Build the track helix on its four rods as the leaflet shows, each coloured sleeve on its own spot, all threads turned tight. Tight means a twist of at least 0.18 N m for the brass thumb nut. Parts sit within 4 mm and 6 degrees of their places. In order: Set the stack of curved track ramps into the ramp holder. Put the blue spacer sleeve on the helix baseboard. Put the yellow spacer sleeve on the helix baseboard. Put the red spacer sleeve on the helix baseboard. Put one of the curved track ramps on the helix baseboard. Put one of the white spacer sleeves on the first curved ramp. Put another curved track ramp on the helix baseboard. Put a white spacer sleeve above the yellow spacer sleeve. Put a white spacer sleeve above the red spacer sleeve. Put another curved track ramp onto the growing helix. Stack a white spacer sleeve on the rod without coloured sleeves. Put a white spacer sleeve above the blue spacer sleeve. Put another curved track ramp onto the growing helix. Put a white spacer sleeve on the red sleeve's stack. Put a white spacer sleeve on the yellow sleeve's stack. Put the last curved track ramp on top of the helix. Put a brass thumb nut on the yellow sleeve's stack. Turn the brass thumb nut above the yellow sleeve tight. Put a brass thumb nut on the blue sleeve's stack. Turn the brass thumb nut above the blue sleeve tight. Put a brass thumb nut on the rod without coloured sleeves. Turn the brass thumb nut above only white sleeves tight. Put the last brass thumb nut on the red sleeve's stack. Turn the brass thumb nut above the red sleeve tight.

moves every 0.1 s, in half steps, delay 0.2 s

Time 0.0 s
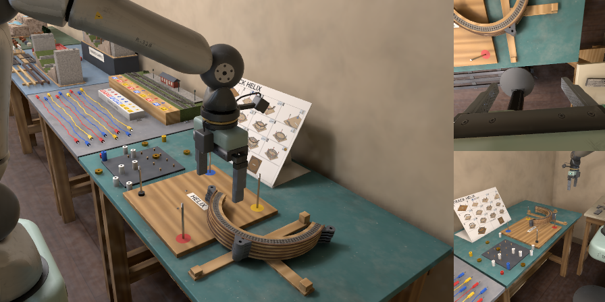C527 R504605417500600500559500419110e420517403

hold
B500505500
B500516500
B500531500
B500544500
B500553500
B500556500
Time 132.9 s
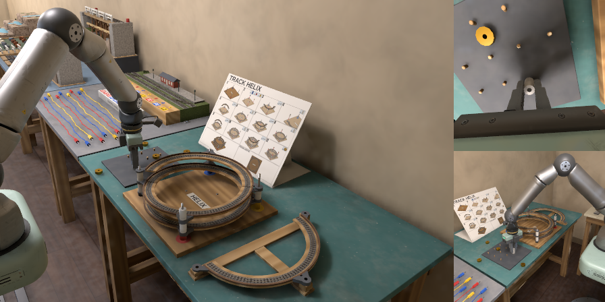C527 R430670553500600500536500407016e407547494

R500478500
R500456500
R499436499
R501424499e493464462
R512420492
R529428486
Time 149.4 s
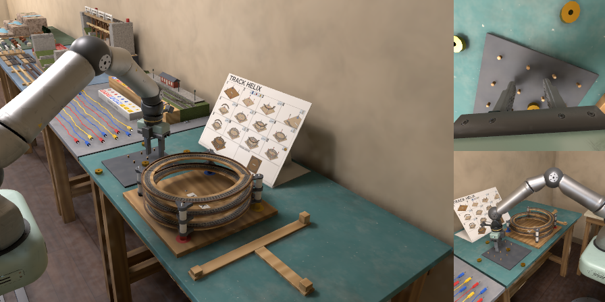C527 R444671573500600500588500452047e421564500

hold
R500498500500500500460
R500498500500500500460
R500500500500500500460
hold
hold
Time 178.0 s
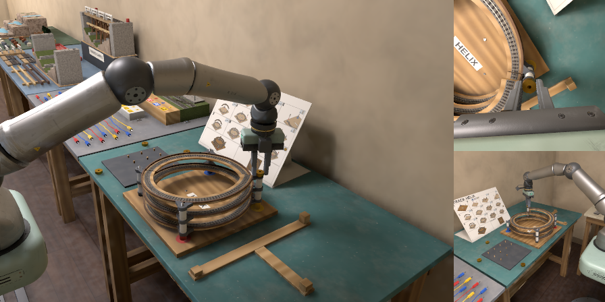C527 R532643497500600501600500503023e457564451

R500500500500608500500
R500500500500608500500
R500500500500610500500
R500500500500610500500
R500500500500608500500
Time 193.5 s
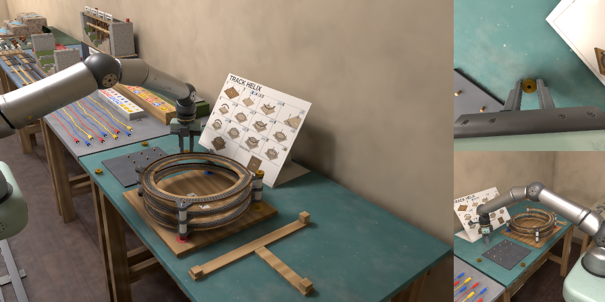C527 R471675588500600500600500494025e420579522

R500500500500500500490
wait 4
R500478500
R501454499500498500500
R504434493500490500500
R510428482500478500500
R524434457500450500500
R537446437500424500500
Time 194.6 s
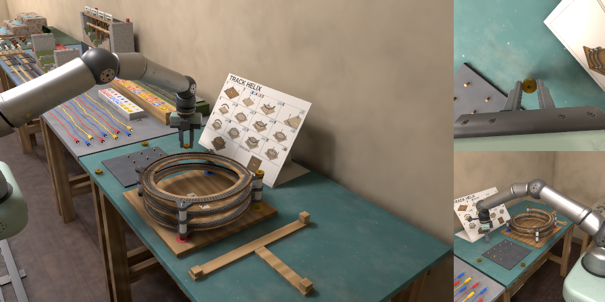C527 R471666587500600500600500497025e419574521

R545454428499412501500
R545460425499408501500
R546464424500406500500
R548464422500406500500
R545462425500408500500
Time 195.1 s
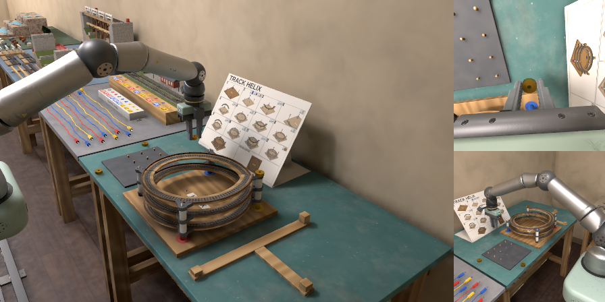C527 R482650569500600500573500568025e424566503

R542466428500412500500e519498439
R536474441500426500500
R527486457500444500500
R514502475500466500500
R508516485500484500500
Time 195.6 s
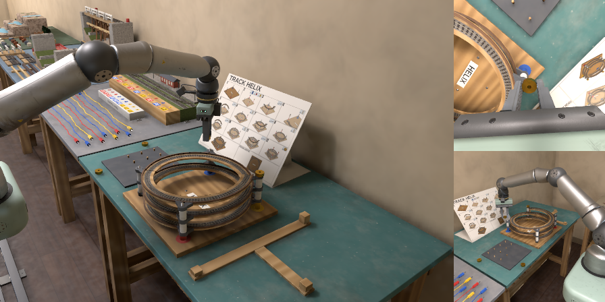C527 R492642551500600500509500600025e428565490

R504516496500494500500
hold
hold
hold
R499512501
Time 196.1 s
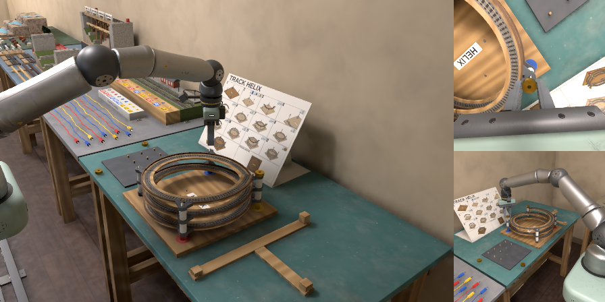C527 R495644547500600500491500600025e429566488

R497522503
R499520501
R500514500
R500510500
R500510500
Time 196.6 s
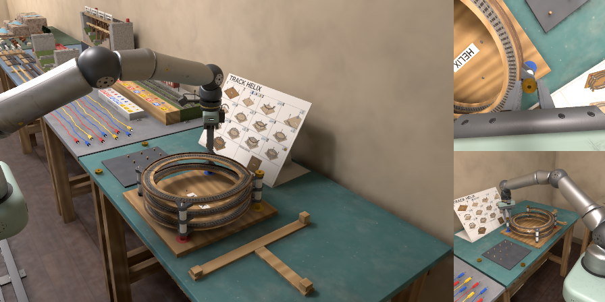C527 R494647548500600500492500600025e430567488

R500506500
hold
hold
R500502500500546500500
R500502500500592500500
R500502500500608500500
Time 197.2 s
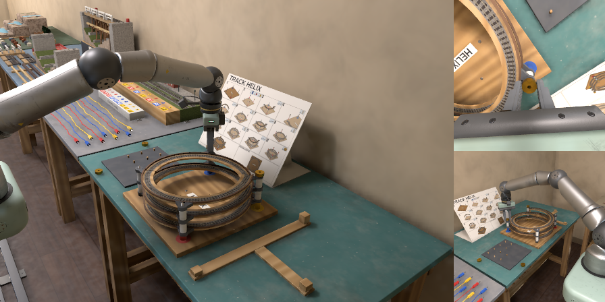C527 R494649548500600500492500600025e430568488

R500502500500608500500
R500502500500608500500
R500502500500610500500
R500502500500610500500
R500502500500608500500e491494516
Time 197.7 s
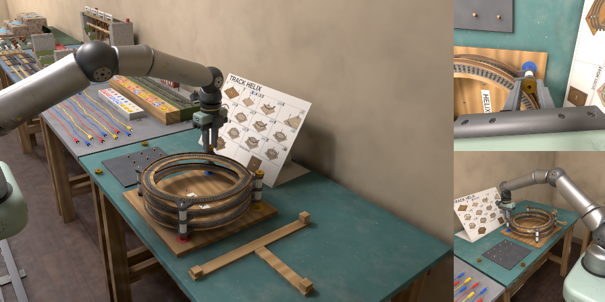C527 R494649548500600500583500555025e427564494

R500500500500608500500
R500500500500610500500
R500500500500610500500
R500500500500608500500
R500500500500608500500
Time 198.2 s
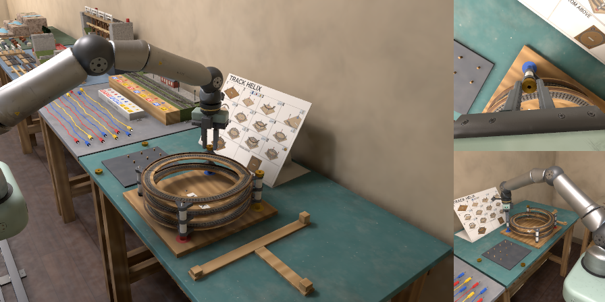C527 R494649548500600500589500455025e423562499

R500500500499608501500
R500500500499608501500
R500500500500610500500
R500500500499610499500e491498516
R501500499499608499500
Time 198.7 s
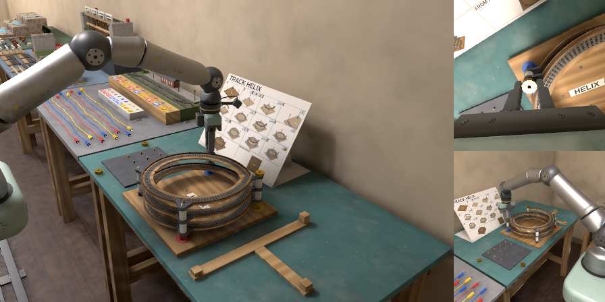C527 R494649548500600500507500400025e420561506

R501500499500608500500
R501500499500610500500
R501500499499610499500
R501500499499608499500
R501500499500608500500
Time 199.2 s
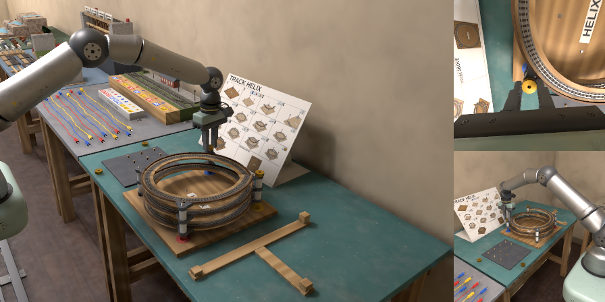C527 R494649548500600500417500444025e417561511

R501500499500610500500
R501500499499610499500
R500500500499604499500
R499500499500576500500
R499500499500544500510
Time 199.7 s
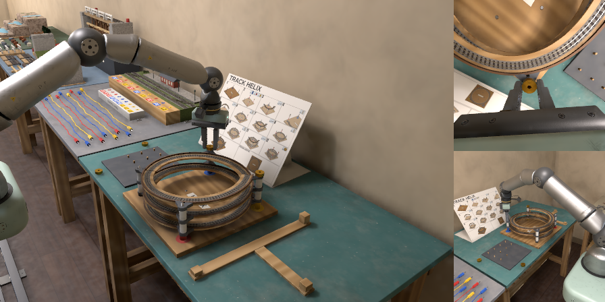C527 R494649548500600500410500543025e414562517

R499500499500520500509
hold
hold
hold
R500500500
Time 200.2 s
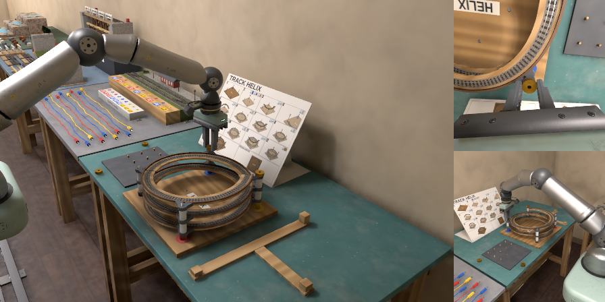C527 R494649548500600501427500568025e413562518

R501500501499490501500
R500500500499452501500
R499500501500412500500
R499500499500394500500
R500500500500392500500
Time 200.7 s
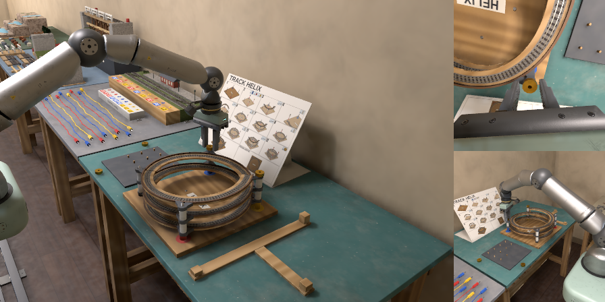C527 R494649548500600500417500555034e414562518

R500500500500392500500
R500500500500390500500
R500500500501390501500
R500500500501392501500
R500500500500392500500
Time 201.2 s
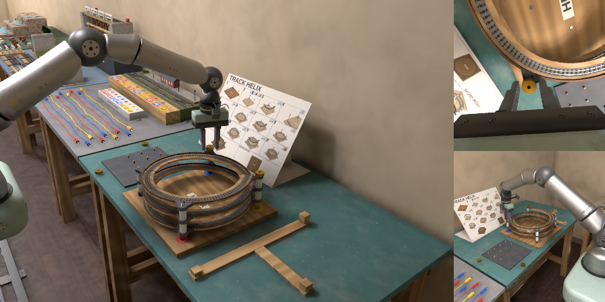C527 R494649548500600500410500457034e416561512

R500500500500392500500e514500472
R500500500500390500500
R500500497500390500500
R500500500500392500500
R500500500500392500500
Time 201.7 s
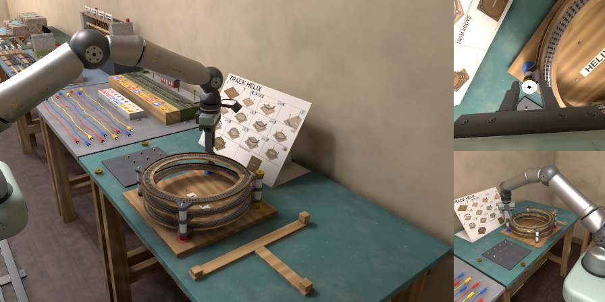C527 R494649548500600500492500400034e420561505

R500500500500392500500
R499500501500392500500
R500500500500390500500
R500500500500392500500
R500500500500392500500
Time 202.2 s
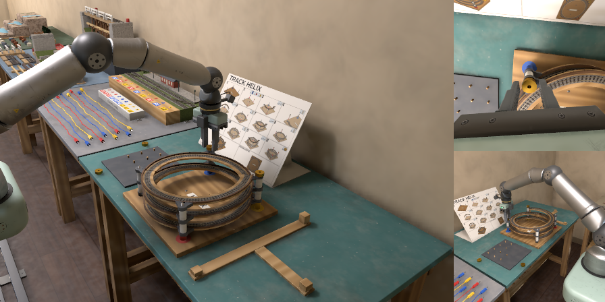C527 R494649548500600500582500442034e423562499

R501500499500392500500
R500502500500390500500
R500502500500390500500e516512476
R500500500500392500500
R499500499500398500500
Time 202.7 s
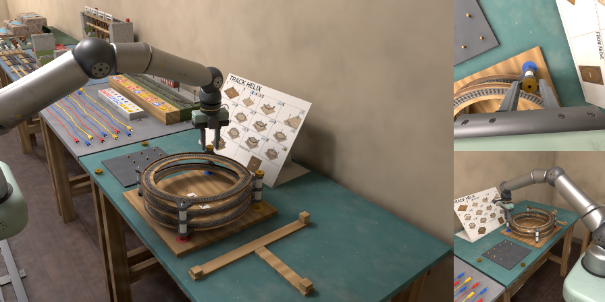C527 R494649548500600500591500542034e426564494

R499500501500420500500
R500500500500448500500
R501500499500476500500
hold
hold
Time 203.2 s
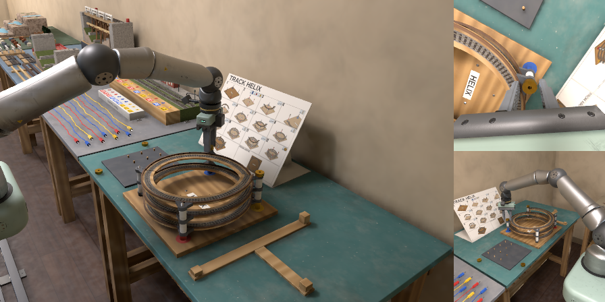C527 R494649547500600500532500595034e429566490

R499500501500500500466
hold
hold
hold
R500500497
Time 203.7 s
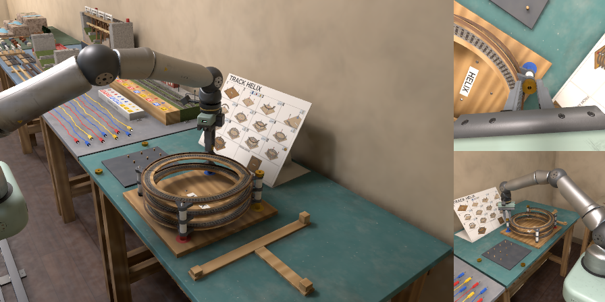C527 R494649548500600500529500596023e429566490

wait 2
R500500497500546500500
R500500497500594500500
R500500497500610500500
R500500497500610500500
R500500497499610501500e491494516
R498500496499612501500
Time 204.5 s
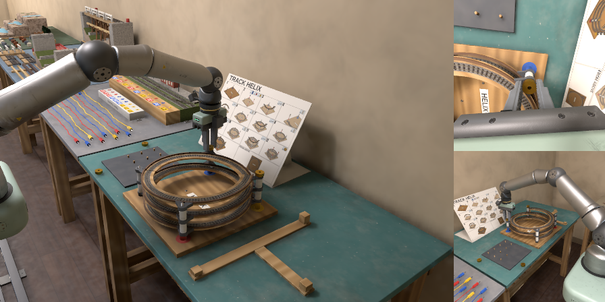C527 R494649548500600500581500559023e427564493

R498500496500612500500
R498500496499610501500
R498500496499610501500
R498500496499612501500
R497500497499612501500
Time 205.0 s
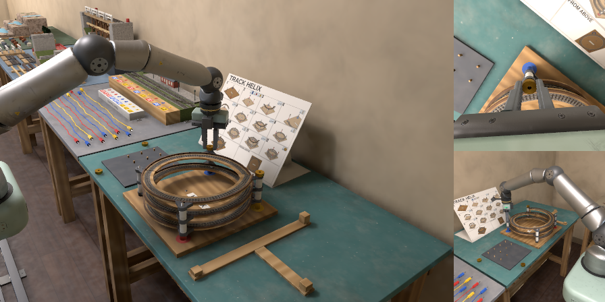C527 R494649548500600501595500470023e424562497

R497500497499610501500
R497500497499610501500
R497500497499612501500
R497500497499612501500
R496500499500610503500e491500516
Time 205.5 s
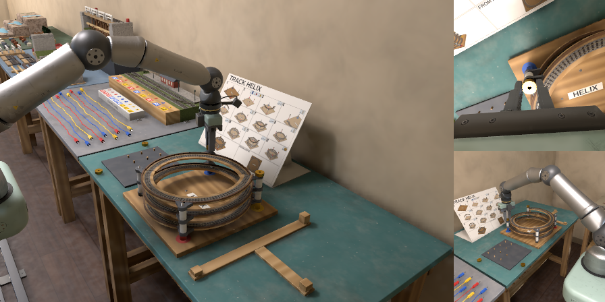C527 R495649548501600500511500401023e420560505

R496500499501610501500
R496500499500610500500
R496500499500612500500
R497500500500612500500
R497500500500610500500
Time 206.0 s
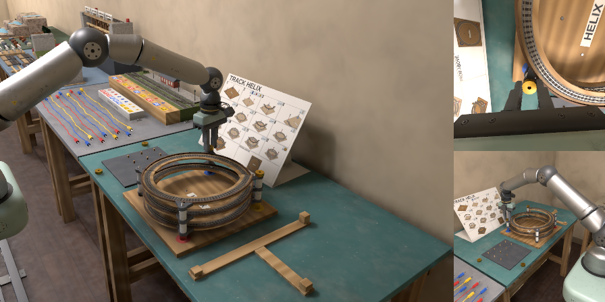C527 R494649547500600500420500440023e417560511

R497500500500610500500
R497500500500610500500
R497500500500606500500
R499500499500582500500
R500500500500552500511
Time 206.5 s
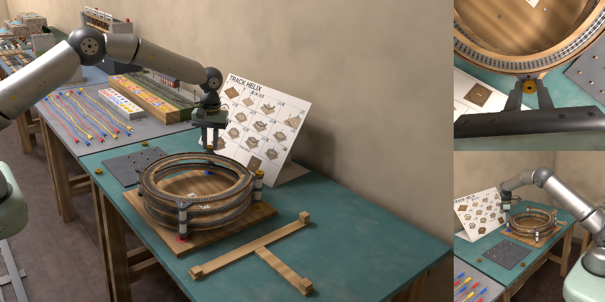C527 R494649547500600500408500539023e414562517

R500500500500526500500
hold
R500500500500502500500
R500500500500494500500
R500500500500454500500
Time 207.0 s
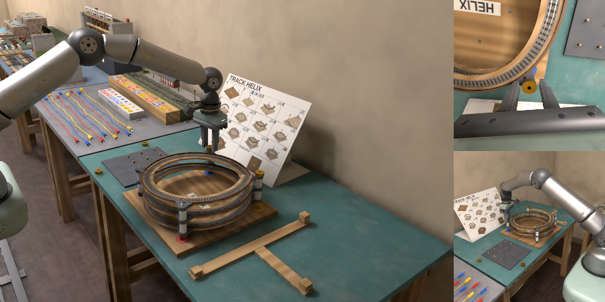C527 R494649548500600500426500567034e413562519

R500500500500412500500
R500500500500394500500
R500500500500392500500e515494471
R500500500500392500500
R501500499500390500500
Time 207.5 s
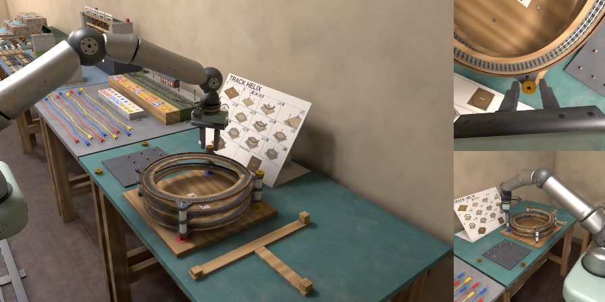C527 R494649547500600500402500518034e415561516

R500500500500390500500
R500500500501392501500
R500500500500392503500
R500500500500390500500
R500500500500392500500
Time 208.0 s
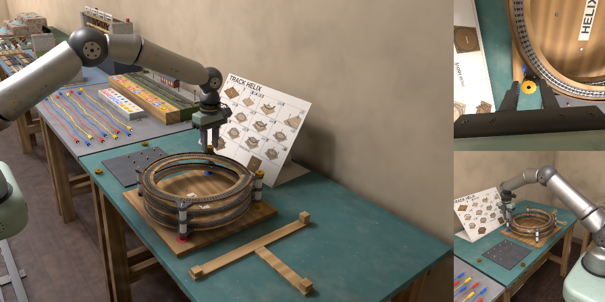C527 R494649547500600500435500424034e418560509

R499500499500392500500
R500502500500390500500
R500500500500390500500
R500500500500392500500
R500500500500392500500
